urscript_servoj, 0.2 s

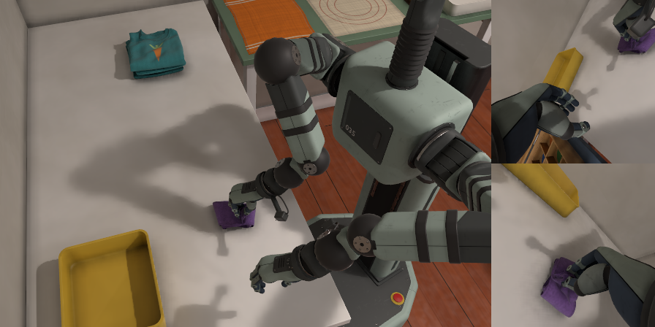R joints 127 -16 49 120 71 0 75, 414 -76 46, 5 -5 -100, 76 -65 7, 0, tips 11 31 104, 18 43 106, 3 44 107, -11 38 103. L joints 141 44 36 122 28 -2 -56, 474 155 137, 1 0 -100, -77 64 -1, 31, tips 12 -18 104, 18 -61 105, 3 -61 106, -11 -61 102. Torso joints 669. Base. Camera 739 476 1001, -34 -55 -76, -85 53 0
servoj([2.2167, -0.2811, 0.8588, 2.0963, 1.2308, -0.0010, 1.3046]) # right
rq_move(255) # right
set_thumb([0.011, 0.031, 0.104]) # right
set_index([0.018, 0.043, 0.106]) # right
set_middle([0.003, 0.044, 0.107]) # right
set_ring([-0.011, 0.038, 0.103]) # right
servoj([2.4605, 0.7640, 0.6332, 2.1318, 0.4817, -0.0333, -0.9719]) # left
rq_move(156) # left
set_thumb([0.012, -0.018, 0.104]) # left
set_index([0.018, -0.061, 0.105]) # left
set_middle([0.003, -0.061, 0.106]) # left
set_ring([-0.011, -0.061, 0.102]) # left
set_torso([0.669])
set_base([0.000, 0.000, 0.0000])

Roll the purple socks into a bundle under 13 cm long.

servoj([2.2158, -0.2827, 0.8588, 2.0954, 1.2310, -0.0010, 1.3057]) # right
set_thumb([0.018, 0.067, 0.083]) # right
set_index([0.015, 0.021, 0.094]) # right
set_middle([0.004, 0.031, 0.099]) # right
set_ring([-0.011, 0.040, 0.102]) # right
set_thumb([0.012, -0.017, 0.104]) # left
set_index([0.018, -0.062, 0.105]) # left
set_middle([0.003, -0.061, 0.105]) # left
